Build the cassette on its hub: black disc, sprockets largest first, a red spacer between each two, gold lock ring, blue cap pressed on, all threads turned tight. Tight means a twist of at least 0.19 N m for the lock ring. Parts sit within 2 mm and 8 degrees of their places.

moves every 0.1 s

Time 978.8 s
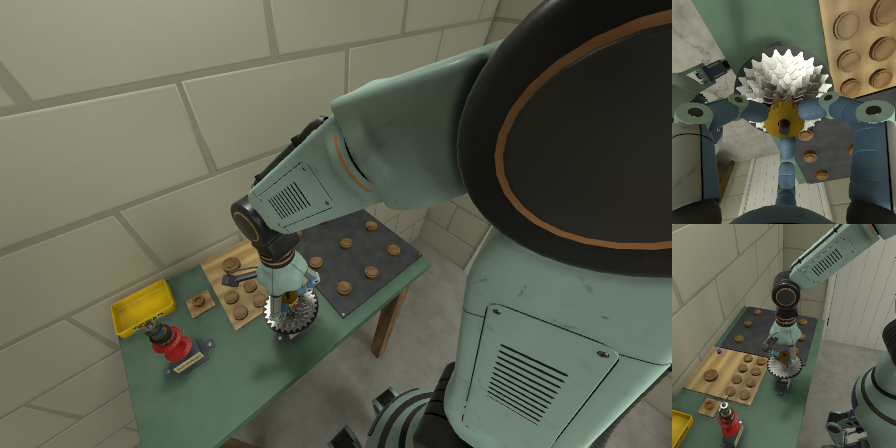C545 R476624316500600500519500598034t500475632i523510632m482515632e529508274

R499499499500499500500t500498500i502501500m499501500
R499497499t500495500i504502500m497502500
R499493500t500494500i505503500m494501499
R500489500t500496500i503503500m494500499
R500485500t500499500i500503500m495499499
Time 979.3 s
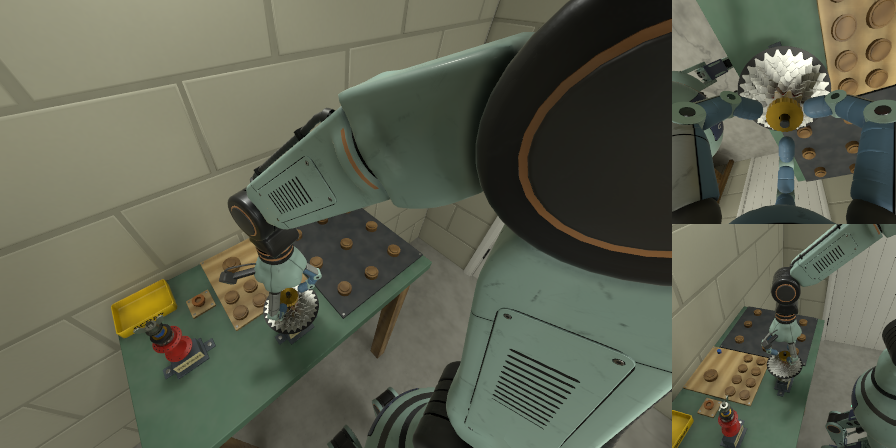C545 R476620316500600500519500598046t500469632i528513632m475517632e530508273

R500483500m498498500
R500489500
hold
hold
hold
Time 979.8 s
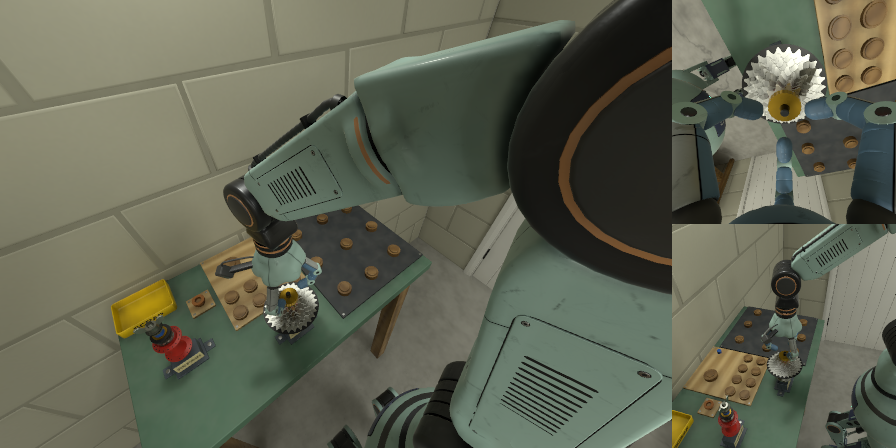C545 R476617316500600500519500598045t500469632i527515632m474516632e533507271

R494499512500496500500t500503500i496498500m504497500
R488499525500493500500
R483505536500491500500t500504500i496498500
R479513542501489500500t500501500i499500500m501500500
R478517545501488500500t500506498i493496496m507496496
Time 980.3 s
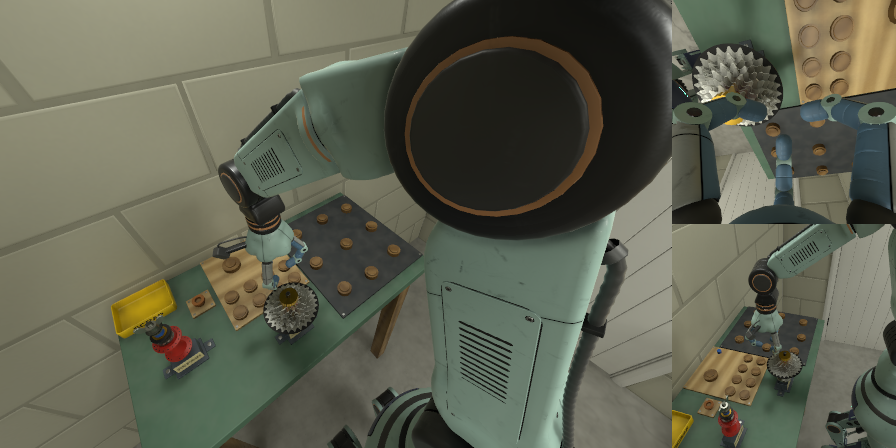C545 R467620333501600500503500600037t500473632i523513632m478513632e523511281

R478519546500488500500t500503500i498499500m502499500
R478520546500488501500t500505499i493496497m507496497
R478521546501488501500t500500501i501501502m498501502
R478522544501488500500t500503499i495497498m505497498
R478523544501487500500t500498501i503502502m497502502
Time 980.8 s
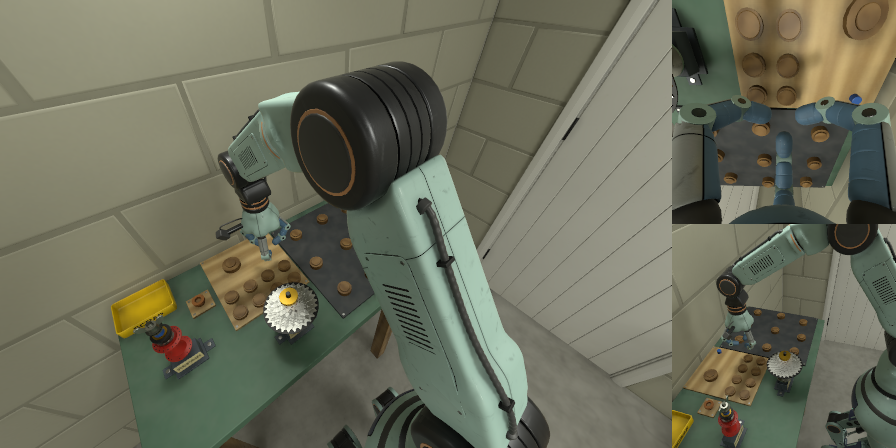C545 R456631358501600499480501598025t500478631i517510631m483510630e507524301

R479524543501488501500
R479525543501488501500m496502502
R480525541501488501500
R481526538501488501500
R484526533501490500500
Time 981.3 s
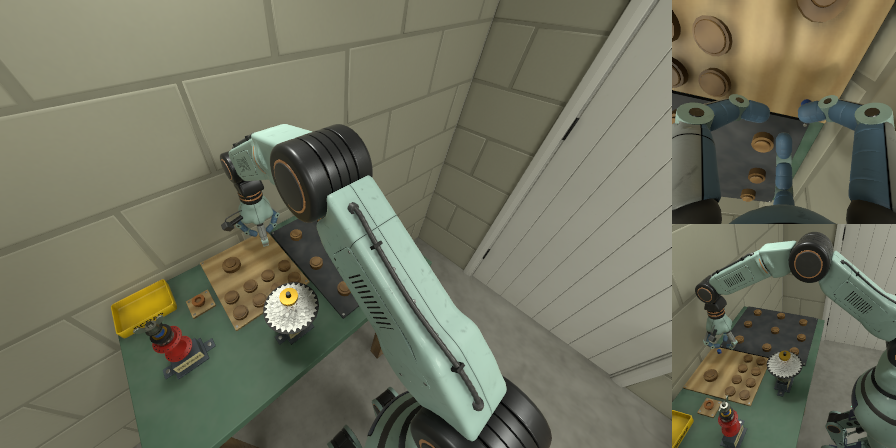C545 R445644380500600499458501591032t500476632i521512632m480512632e496545318

R487525526501492500500
R492521516501494501500
R496516508501496501500
R498509503
hold
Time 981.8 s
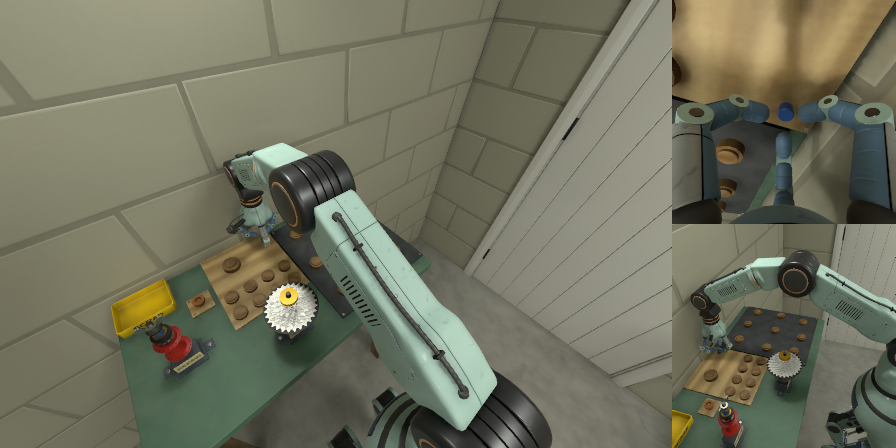C545 R442653387500600500451500587032t500476632i521512632m479512632e492558324

hold
hold
R500504500
R500508501
R500509501
R500509501
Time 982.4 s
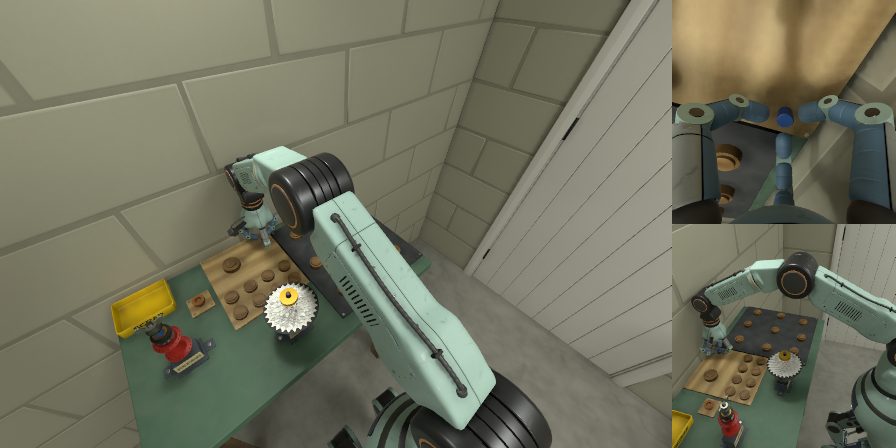C545 R442656387500600500451500587032t500476632i521512632m479512632e491559325

R500507500
R500504500
R500502500
hold
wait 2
Rt500506500i496498500m504498500
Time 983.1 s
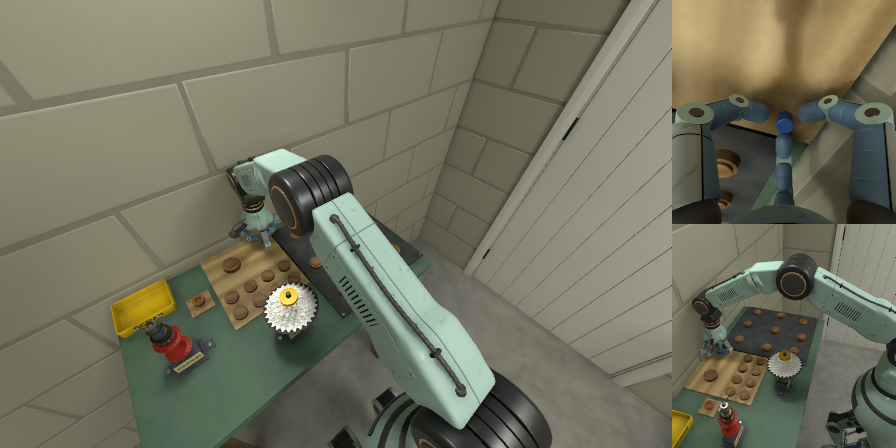C545 R442658387500600500451500587032t500476632i521512632m479512632e491560325

hold
Ri496498500m504498500
Rt500503500i496497500m504498500
Rt500503500i496497500m504498500
Ri496497500m504497500
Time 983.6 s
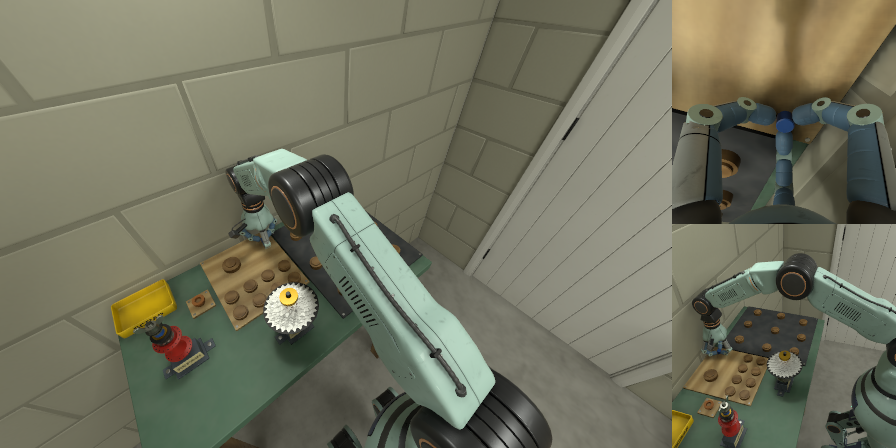C545 R442658387500600500451500587019t500483632i515509632m485509632e491560325

Rt500503500i496498500m504497500
Rt500504500i500501500m499500500
Rt500502498i495498497m505498497
Rt500509493i485492488m515492488
Rt500515487i477486478m524487478
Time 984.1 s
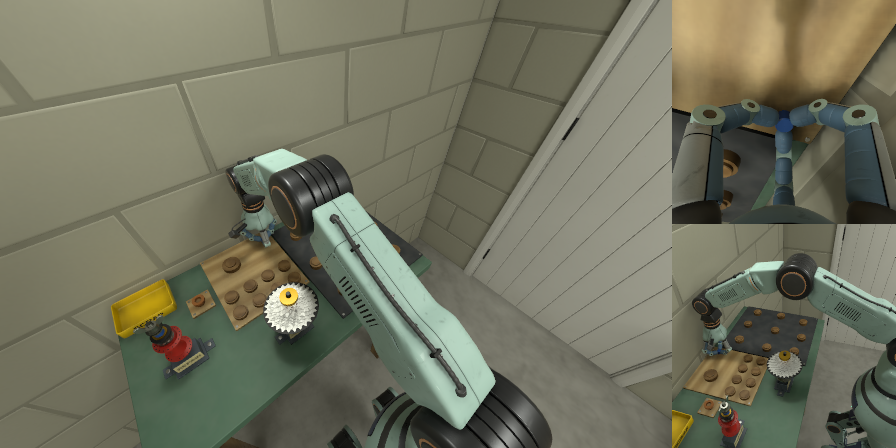C545 R442658387500600500451500587013t500486631i513507632m487507632e491560325

Rt500517487i476486476m525486476
R500496500i476486477m524487477
R500490500
R503483495
R507477487
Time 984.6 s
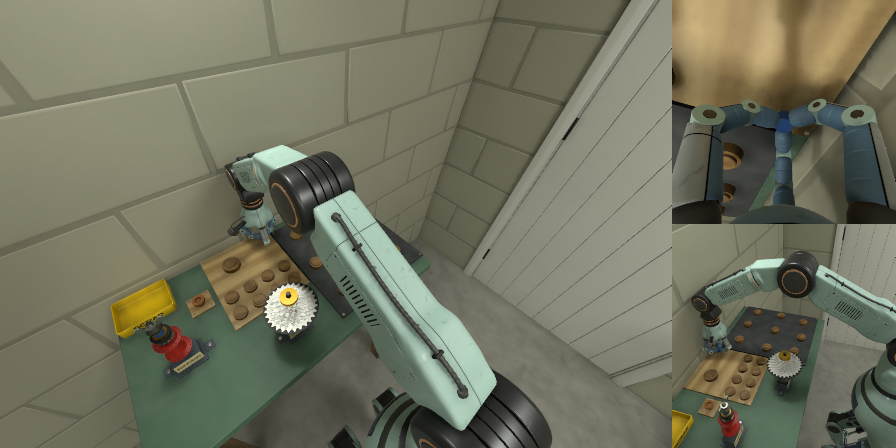C545 R442654386500600500451500587012t500486631i512507632m488507631e492557324

R511473477
R514472469
R517472464
R519473462
R519475461
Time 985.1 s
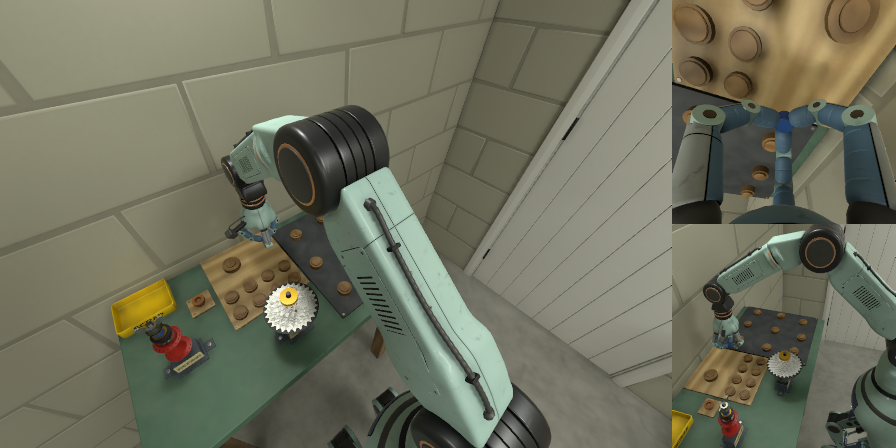C545 R450639370500600501451499587012t500486631i512507632m488507631e500535311

R519476461
R519477460
R520478460
R520478459
R520478459
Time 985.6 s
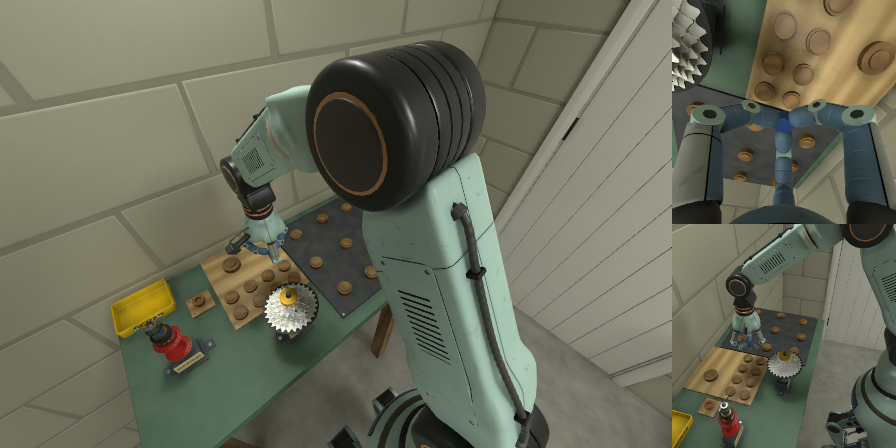C545 R461627347500600501451499587012t500486631i512507632m488507631e512519294

R520479458
R519481458
R519482460
R518485462
R516489466
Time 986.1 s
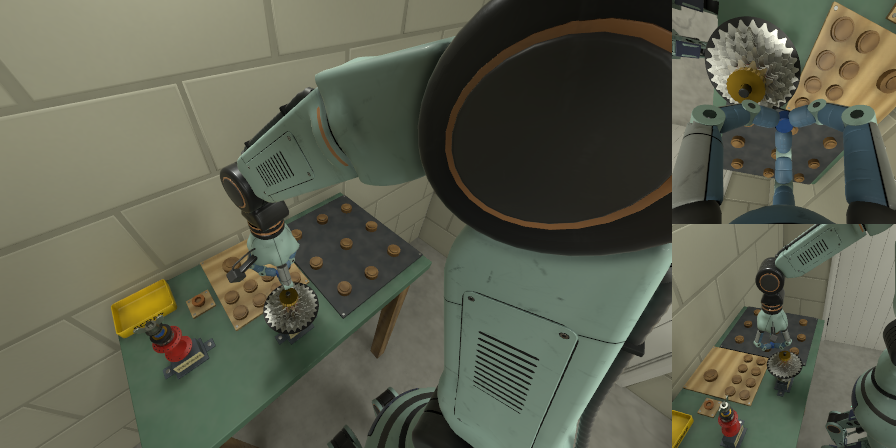C545 R471617325500600501451499587012t500486631i512507632m488507631e527509276

R513494472
R509501481
R504508492499500500500
R500508499
hold
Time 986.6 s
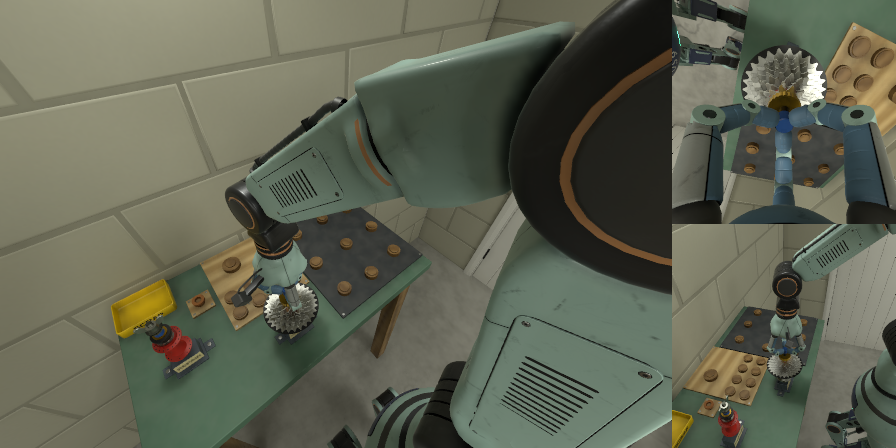C545 R475618316500600500451500587012t500486631i512507632m488507631e532507271

R500501500
hold
hold
R500501501i476486476m525488478
R500502502
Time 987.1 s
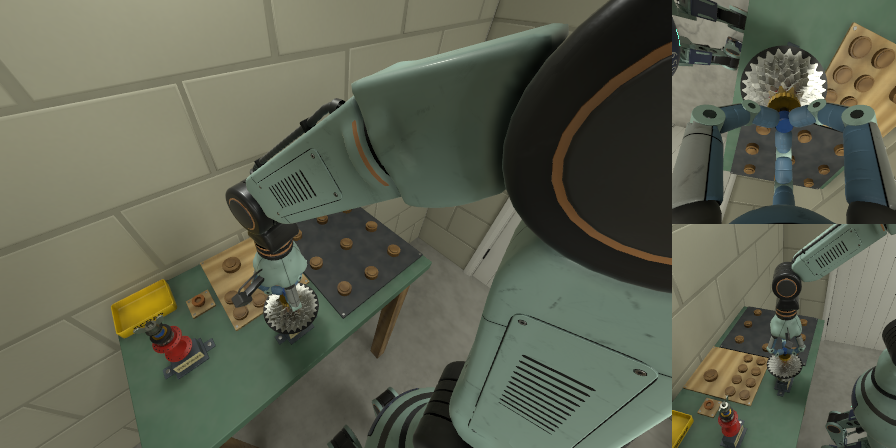C545 R476618316500600500451500587012t500486631i512507632m488507631e532507272

R500503501
R500503500
R500503500
R500504500
hold
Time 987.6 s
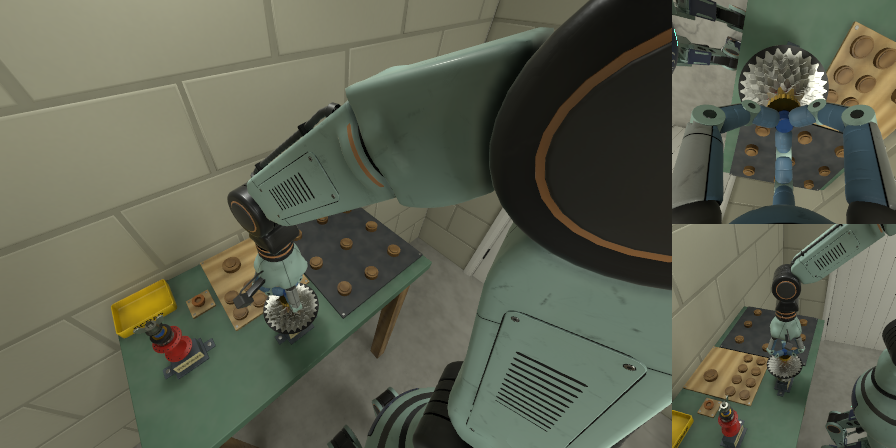C545 R476620317500600500451500587012t500486631i512507632m488507632e531508272

hold
hold
R500502500
R500504500
R500505500
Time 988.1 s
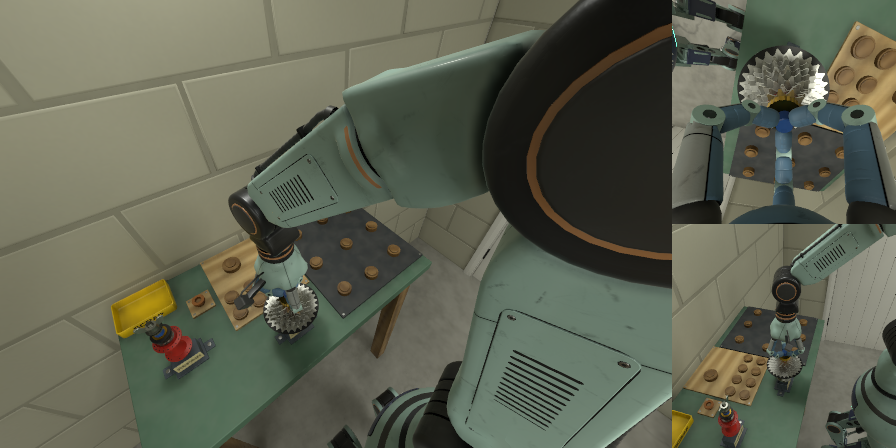C545 R475621317500600500451500587012t500486631i512507632m488507631e531508273

R500507500
R500509500
R500511500
R500512500i476486477m524486477
R500514500
R500515500
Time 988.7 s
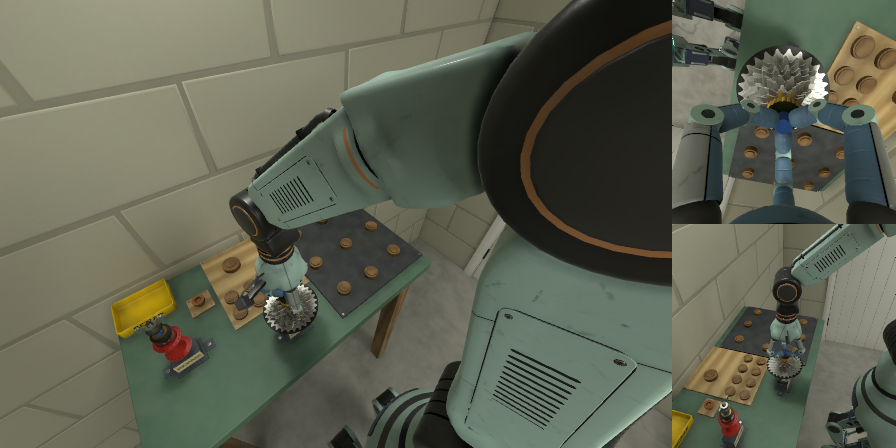C545 R475621317499600501451499587013t500486630i513507630m487507630e530508273

R500515500
hold
Ri476486480m524487480
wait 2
R500510500
R501506500
R501503500
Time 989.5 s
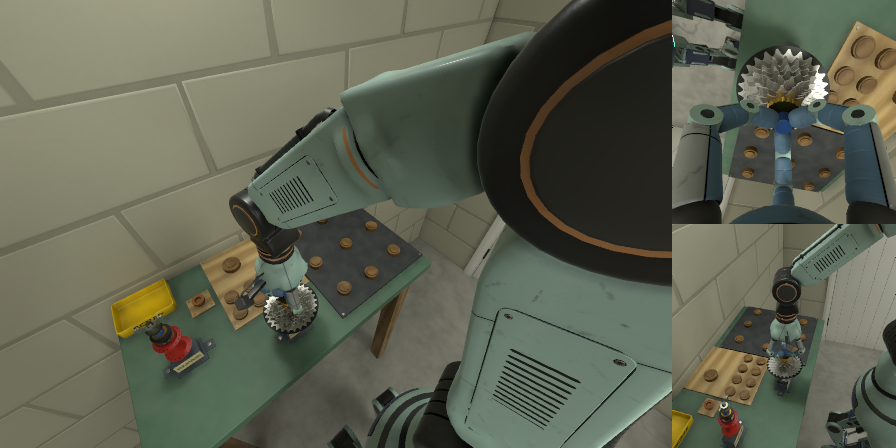C545 R475621317499600500451499587013t500485630i512507630m487506630e530508273

R500500500
R500499500
R500498500i476486477m524487477
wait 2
R501499500t500509494i486492490m514493490
R500500500t500501500i499500500m501500500
Rt500498500i501501500m498501500
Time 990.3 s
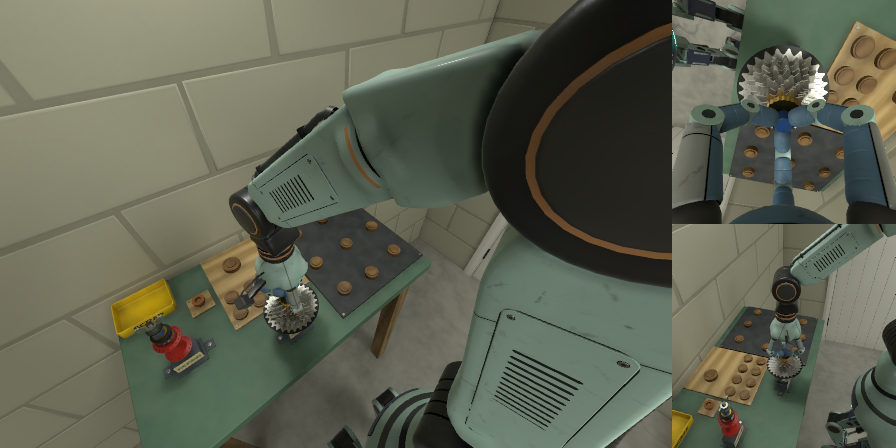C545 R475621317499600500451500587013t500485632i513507632m486506632e531508273

R500499500t500496500i504502500m497502500
R500495500t500489500i509506500m491505500
R501489500t500481504i521512507m479513507
R502480498t500480511i522513513m479513513
R502473497t500484512i516509511
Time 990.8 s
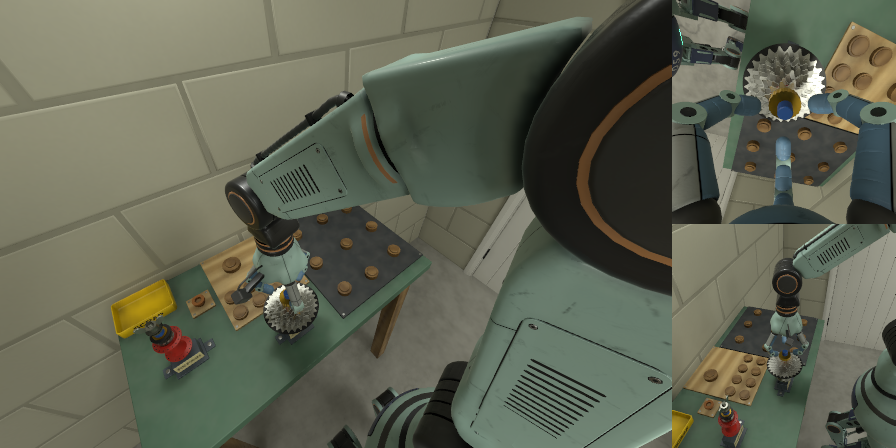C545 R476614316499600500451500587060t500464639i534519642m466519642e534507270

R505467493i507504506
R508464490m499501502
R509467489
R509472489
R508479490t500499500
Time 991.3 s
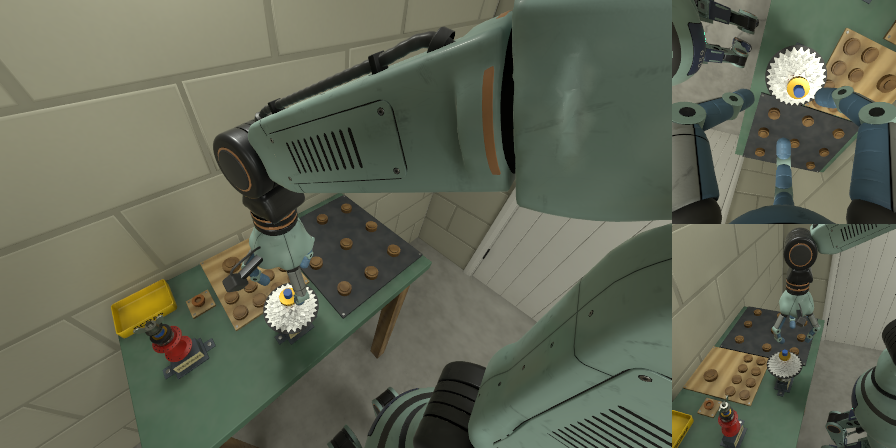C545 R480596311499600500451499587069t500458645i538522645m463521645e545506261

R507484491
R504491495
hold
R500501500
hold
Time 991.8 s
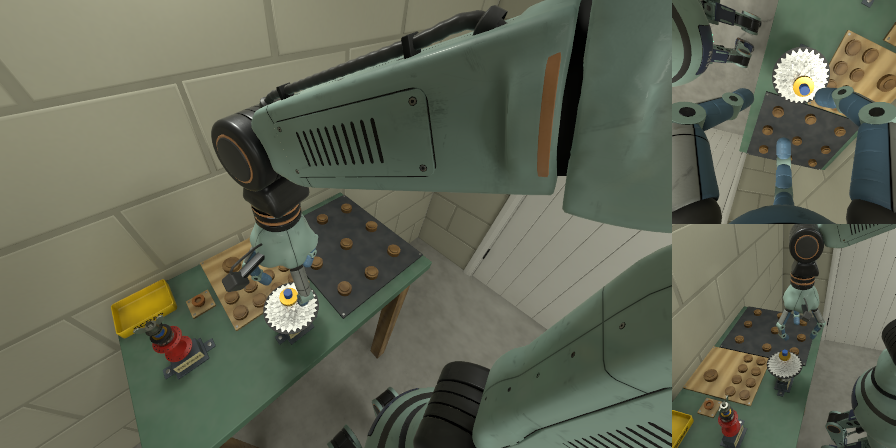C545 R482593309500600500451500587070t500457645i538522645m463521645e548506259

hold
hold
hold
hold
hold
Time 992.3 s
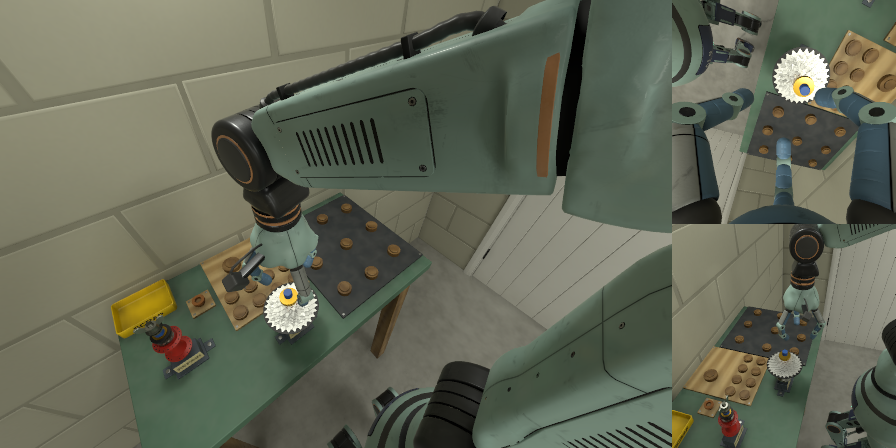C545 R482593309500600500451500587070t500457645i538522645m463521645e548506259

hold
hold
hold
hold
hold
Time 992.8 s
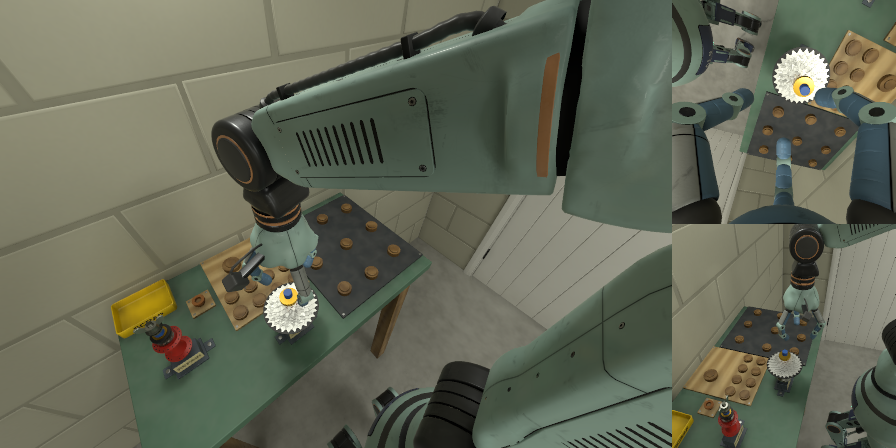C545 R482593309500600500451500587070t500457645i538522645m463521645e548506259

done
